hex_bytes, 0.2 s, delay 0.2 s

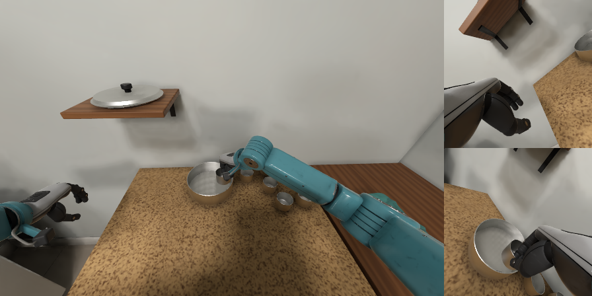R 16 429 412, -7 100 4, -44 -7 89, 0, tips 15 42 122, 17 54 124, 5 56 124. L -406 392 262, -5 95 30, 17 30 -94, 31, tips 15 -24 124, 21 -70 126, 4 -70 125. Base. Head -3 35. Camera 1325, 0 58 82, 100 0 0

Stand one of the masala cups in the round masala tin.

8BB95583F7D48277B5FFF800800800800800800800800800800800800800800800AEA800800800800800800800800800800800800800800
